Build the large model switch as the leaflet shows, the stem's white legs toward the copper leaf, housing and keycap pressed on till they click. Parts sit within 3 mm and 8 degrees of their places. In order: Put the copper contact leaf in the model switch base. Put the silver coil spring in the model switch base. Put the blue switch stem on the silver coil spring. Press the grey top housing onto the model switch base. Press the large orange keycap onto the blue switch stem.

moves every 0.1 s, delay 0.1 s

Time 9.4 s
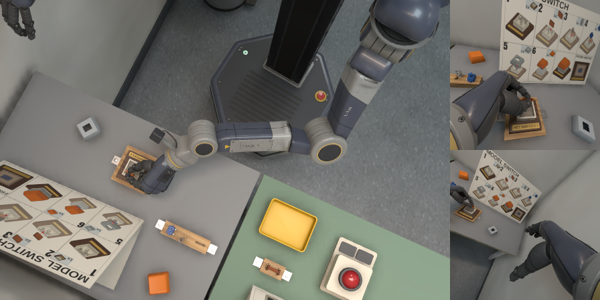C579 R408709363500600500448500415096t515488623i521606624m504606625r487607622l472604602e433708443 L442776286426565519525499597000t516461624i519448626m506455563r490457556l478458551e564759305

L501500499506491498500
L501501499506491498500
L501504500
L501508500
L501509501500500500500t507481492
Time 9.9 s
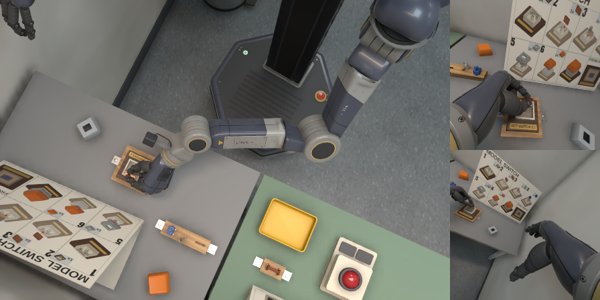C579 R408709363500600500448500415096t515488623i521606624m504606625r487607622l472604602e433708443 L441777285426565516512489599000t516461624i519448626m506455563r490457556l478458551e560759306

L502508501
L502504500
L501501500
hold
hold
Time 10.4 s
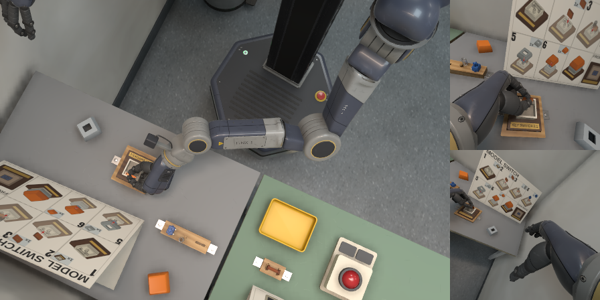C579 R408709363500600500448500415096t515488623i521606624m504606625r487607622l472604602e433708443 L441781285426565516512489599000t516461624i519448626m506455563r490457556l478458551e560760308

Lt505486495i501515493
Lt502495498i500505498
L501501500t500501500i500499500
Lt500502500i499498500
Lt500503500i500497500
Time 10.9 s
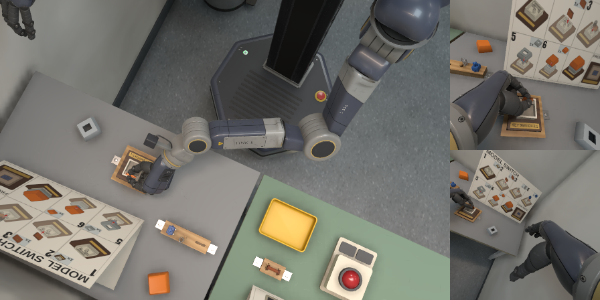C579 R408709363500600500448500415096t515488623i521606624m504606625r487607622l472604602e433708443 L441781285426565516512489599000t516462624i519447626m506455563r490457556l478458551e560760308

Lt500504500i500496500
L502498501t499510500i498488499m500501505r500502504l500502504
L502496501t499507501i497489500m500500506l500501503
L502487499i497493500m500500506r500502507l501502506
L503478497500499500500m500500503r500500504l501500503e498492491
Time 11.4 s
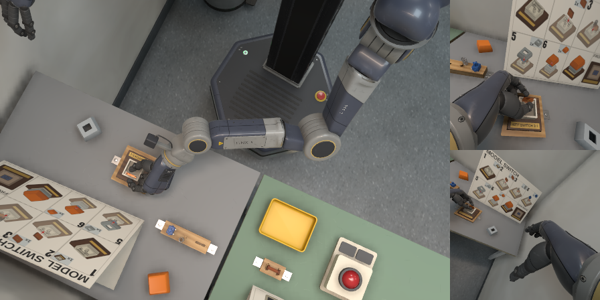C579 R408709363500600500448500415096t515488623i521606624m504606625r487607622l472604602e433708443 L442781285426565516512489599010t516471624i517436625m506456567r490458559l478460553e560760308

L510475490499498500500m500500502r500500502l500500503
L518477482499497499500m500500502r500500502l500500502
L525483473498495499500m500500502r500500502
L529490467497495499500m500500502
L530496465497494498500m500500502r500500502l501500501e518502494
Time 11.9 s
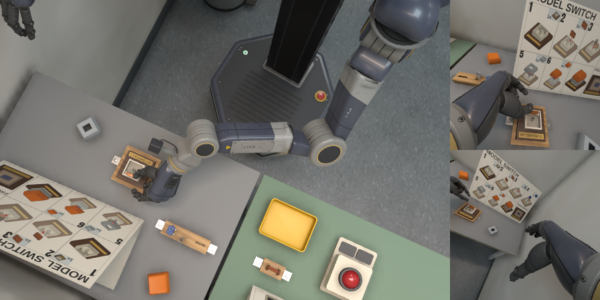C579 R408709363500600500448500415096t515488623i521606624m504606625r487607622l472604602e433708443 L448770277426566511506491599012t515472625i516434626m506456571r490459564l478460558e563758303

L530500466497494498500m500500502e518501495
L530504466497494498500m500500502e518503498
L530507466497494499500m500500502r500501501l500501501e517505500
L530510467497494499500e517505501
L529512469498494498500
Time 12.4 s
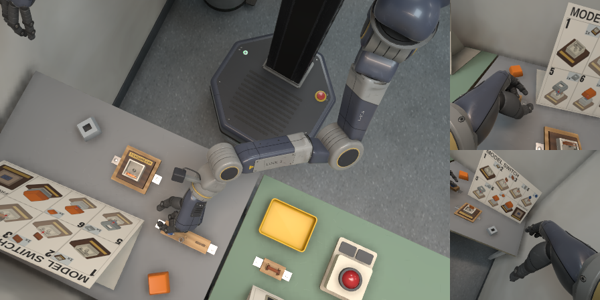C579 R408709363500600500448500415096t515488623i521606624m504606625r487607622l472604602e433708443 L464771257428569499495496600012t515472625i516434626m506456574r490459566l479460559e573760302

L524512474498495498500
L518510480498497499500
L511506489499498500500
hold
hold
